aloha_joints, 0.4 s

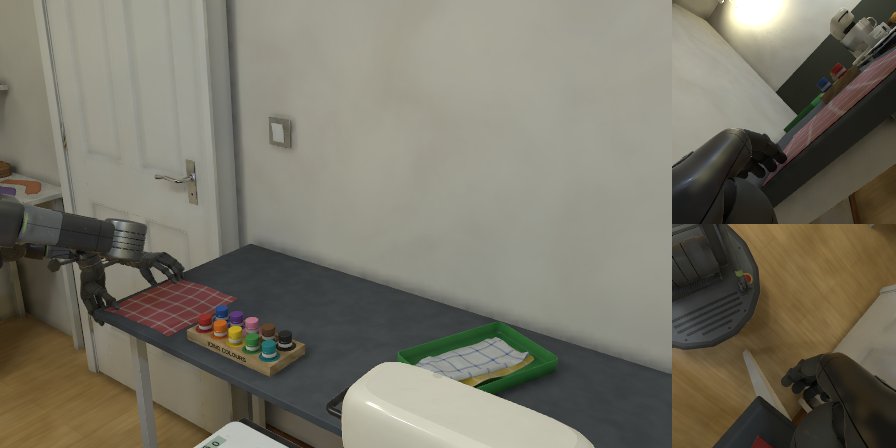R joints 68 -2 -106 90 58 -80 -14, 319 53 -24, 35 -58 -73, -24 70 -67, 86, tips 15 -6 124, 21 95 126, 4 96 125, -13 96 122, -28 97 106. L joints 23 25 -25 64 119 -54 -105, 515 119 -20, 36 -59 -72, -23 69 -69, 76, tips 15 -1 124, 21 -93 125, 4 -92 125, -13 -92 122, -28 -95 107. Torso joints 326. Base. Camera -80 -1620 831, 53 77 -35, 82 -57 0
[0.397, 0.429, -0.437, 1.118, 2.075, -0.934, -1.837, 0.80, 0.015, -0.001, 0.124, 0.021, -0.093, 0.125, 0.004, -0.092, 0.125, -0.013, -0.092, 0.122, -0.028, -0.095, 0.107, 1.186, -0.035, -1.855, 1.574, 1.017, -1.388, -0.242, 0.90, 0.015, -0.006, 0.124, 0.021, 0.095, 0.126, 0.004, 0.096, 0.125, -0.013, 0.096, 0.122, -0.028, 0.097, 0.106, 0.326, 0.000, 0.000, 0.000]

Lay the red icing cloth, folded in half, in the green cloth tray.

[0.388, 0.447, -0.428, 1.116, 2.076, -0.946, -1.839, 0.64, 0.015, -0.001, 0.124, 0.020, -0.080, 0.126, 0.004, -0.086, 0.124, -0.013, -0.093, 0.122, -0.028, -0.095, 0.107, 1.178, -0.062, -1.850, 1.552, 1.019, -1.385, -0.240, 0.73, 0.016, 0.016, 0.125, 0.021, 0.095, 0.126, 0.004, 0.096, 0.125, -0.013, 0.095, 0.121, -0.028, 0.096, 0.107, 0.325, 0.000, 0.000, 0.000]
